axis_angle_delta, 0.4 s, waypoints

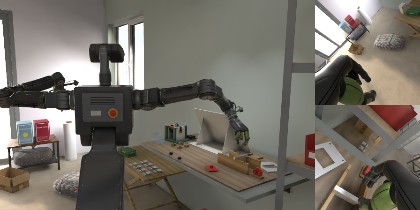R 55 -740 156, 0 0 -100, -87 -49 0, 27, tips 15 26 125, 24 67 125, 7 68 126, -10 40 66, -21 39 60. L 328 327 310, 1 1 -100, -94 -34 -1, 9, tips 15 -29 124, 15 -64 125, 7 -44 74, -10 -40 66, -22 -39 60. Base. Camera -1374 -224 571, 99 -3 -14, -3 -100 0

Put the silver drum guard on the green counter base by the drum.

right position: 0.4 -0.3 -7.4; rotation: -0.29 -0.74 0.60 0.9; gripper: 2.6; thumb: 0.0 0.0 0.0; middle: 0.0 0.0 0.0; ring: 0.0 0.0 0.0; little: 0.0 0.0 0.0
left gripper: 0.9; thumb: 0.0 0.0 0.0; index: 0.0 0.0 0.0; middle: 0.0 0.0 0.0; ring: 0.0 0.0 0.0; little: 0.0 -0.1 -0.1
base: 0.0 0.0 0.0
